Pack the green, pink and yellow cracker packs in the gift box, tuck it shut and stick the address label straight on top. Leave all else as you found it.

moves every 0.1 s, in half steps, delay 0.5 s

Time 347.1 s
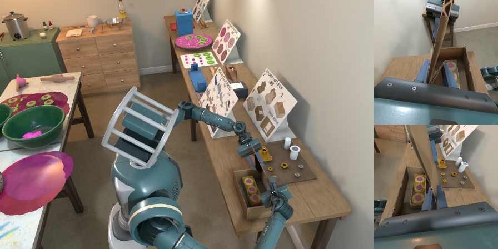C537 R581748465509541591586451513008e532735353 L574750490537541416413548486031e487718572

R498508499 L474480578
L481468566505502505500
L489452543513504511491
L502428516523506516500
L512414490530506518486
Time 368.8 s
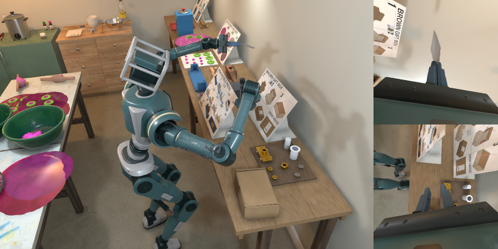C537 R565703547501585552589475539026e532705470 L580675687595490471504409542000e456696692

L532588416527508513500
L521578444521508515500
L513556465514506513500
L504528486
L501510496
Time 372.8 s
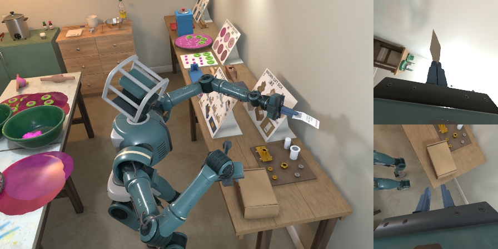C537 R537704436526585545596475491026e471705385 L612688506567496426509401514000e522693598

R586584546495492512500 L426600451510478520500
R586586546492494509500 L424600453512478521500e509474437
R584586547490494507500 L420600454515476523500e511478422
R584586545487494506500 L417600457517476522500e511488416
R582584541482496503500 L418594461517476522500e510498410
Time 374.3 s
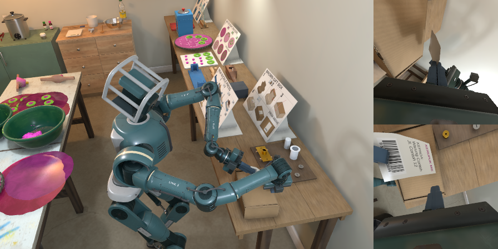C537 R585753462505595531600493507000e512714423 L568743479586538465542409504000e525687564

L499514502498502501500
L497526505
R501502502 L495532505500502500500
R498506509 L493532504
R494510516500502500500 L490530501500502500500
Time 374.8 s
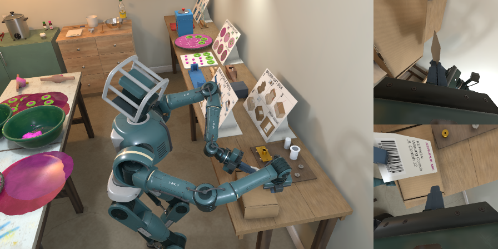C537 R585752462505595530600492506000e512713423 L568744479586538465542409503000e525687564

R490514524500504500500 L488530501e502512491
R490518530500506500500 L487530499
R492524536 L487528498
R493526541500502500500 L489528499
R496528545 L492526500
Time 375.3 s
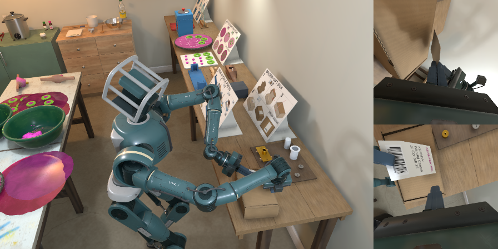C537 R585753464506595530600492505000e512714423 L566751480585538464542409503000e526692565

R496528545 L492524500
R497532540 L494518500
R499530532 L498510499
R499528519 L500504500
R499524511
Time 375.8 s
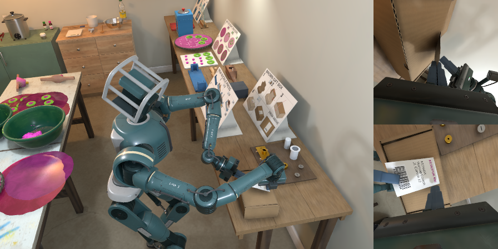C537 R583759473507595530600492502000e512718424 L563759480585538463542409503000e527696562

R499518502
R499518502 L498500501500500500528
hold
hold
hold
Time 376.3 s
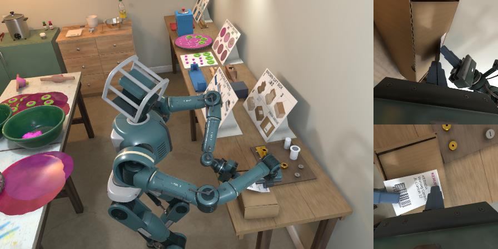C537 R582766480507595530600492502000e513721427 L563761480585538463542409503000e527698562

L500500500
hold
hold
hold
hold
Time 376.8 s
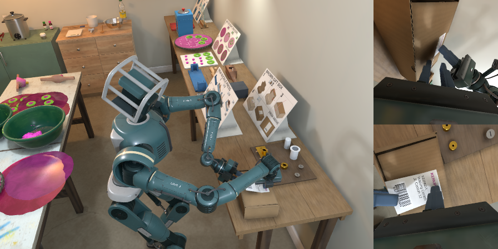C537 R582766480507595530600492502000e513721427 L562761480585538463542409503028e527698561

hold
L504502501
hold
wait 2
L495500504
L486500508
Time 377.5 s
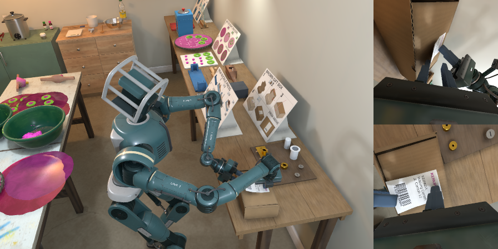C537 R582766480507595530600492502000e513721427 L562761480585538463542409503028e527698562

L477498513500498500500
R498514501 L473496520500496500500
R494506502 L486490537500488500500e498486509
R488500501 L501484556500476500500e499486513
R466494499 L513476573500464500500e499484519
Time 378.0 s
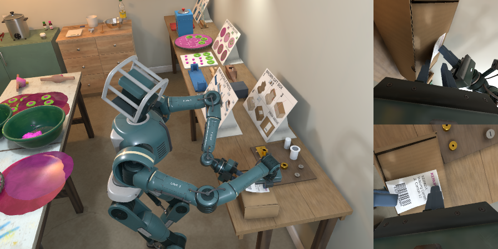C537 R582766480507595530600492502000e513721427 L562761481585538464542409503028e527698562

R451492497 L515470587500458500500e498486523
R455500496 L510468593500456500500e497484526
R470510498 L505470590500456500500
R485516500 L502476572500462500500
R496512499 L500482550500472500500
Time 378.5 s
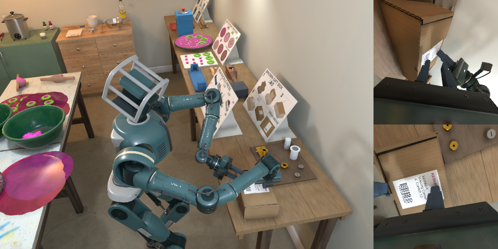C537 R581766481507595530600492502000e512721425 L558758491589538474541409508028e527695565

R498508499 L499492527
R496502499 L501498510
R487490499
R477478498
R460476499 L500500500500498500500
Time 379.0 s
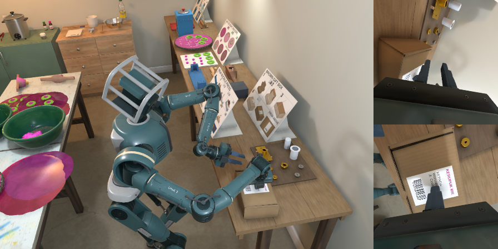C537 R573766480507595530600492502000e508723419 L560751512592538507536409523028e527693571

R449490498
R462512498
R483526499
R494528500
R498520501
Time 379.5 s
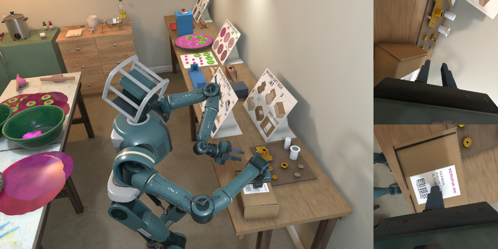C537 R569764480507595530600492502000e506722415 L560750514592538510535409524028e527693572

R500512500
hold
hold
R500504500 L502500499500500500503
R500492500 L502500499500500500512
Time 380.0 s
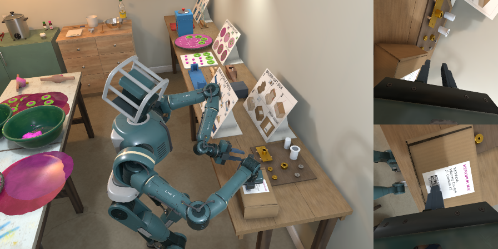C537 R562767480507595531600492502000e504724412 L560750514592538511535409524028e527693572

R501470496
R501444489500500500518
R502430477
R503424466500500500536
R502422456
R502426456500500500524e491458484
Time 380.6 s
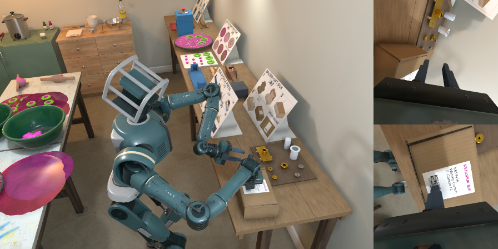C537 R562766479506595530600493502000e504723412 L560750514592538511535409524040e527693572

R500444465
R502462477
R501482489
hold
R500500500
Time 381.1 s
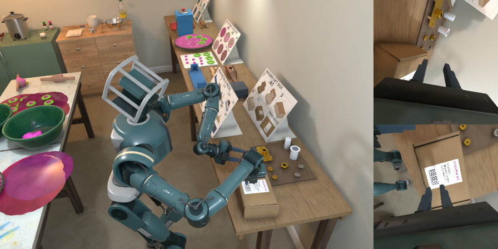C537 R563747471507595530600492502030e503714408 L560750514592538511535409524040e527693572

hold
hold
hold
L498500499
hold
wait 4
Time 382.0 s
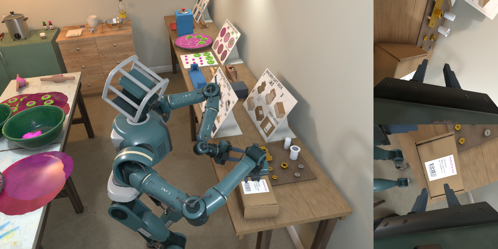C537 R563740467507595530600492502040e502711407 L560750514592538511535409524040e527693571

hold
hold
hold
hold
hold
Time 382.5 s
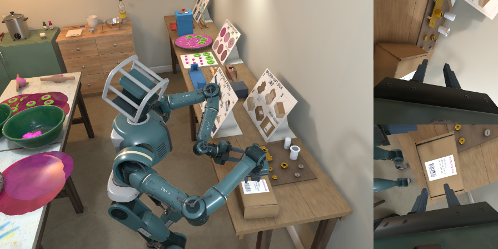C537 R563740467507595530600492502040e502711407 L560750514592538511535409524040e527693571

hold
hold
hold
hold
hold
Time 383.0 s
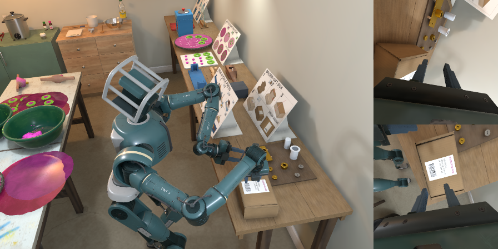C537 R563740467507595530600492502040e502711407 L560750514592538511535409524040e527693571

done
